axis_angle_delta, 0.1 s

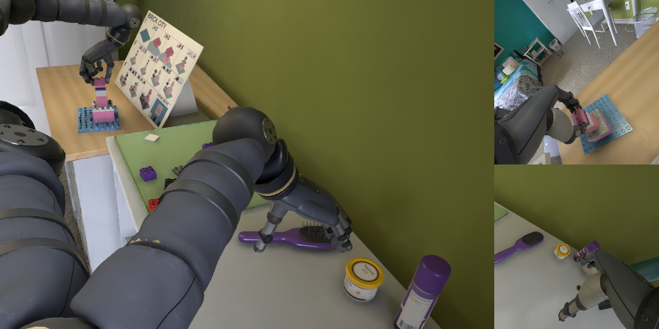R 370 -450 1050, 0 0 -100, 88 -48 0, 96, tips 15 -12 123, 21 106 124, 4 106 125, -13 107 122, -28 104 102. L 539 475 935, -1 -1 -100, 90 -44 0, 25, tips 16 -26 124, 22 -66 125, 6 -66 124, -10 -43 56, -22 -42 51. Base. Camera -37 -701 1492, 62 56 -56, 71 -70 9

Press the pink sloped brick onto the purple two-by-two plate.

right position: 0.0 0.0 0.0
left position: -0.2 0.0 -0.1; rotation: 0.00 0.00 -1.00 1.5; gripper: 1.0; thumb: 0.5 -4.0 -1.8; index: -0.2 2.0 -0.7; middle: -0.1 1.9 -0.8; ring: 0.0 0.0 0.0; little: 0.0 0.0 0.0
base: 0.0 0.0 0.0
